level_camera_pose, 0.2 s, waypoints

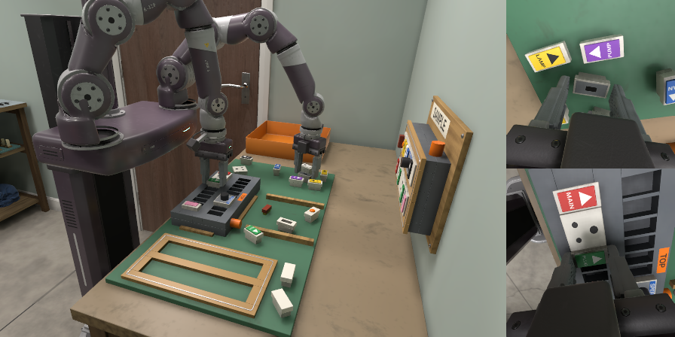R -101 408 851, 0 100 -1, 95 0 -32, 44. L 188 434 985, -1 100 0, -77 -1 64, 55. Base. Camera 481, 1 40 92, 100 -3 0
R475602463500600499595500468044 L547609496499600500423499564055 B500500500

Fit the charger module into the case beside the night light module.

R475605463500600500594500466034 L547609496500600500423499564015 B501500500
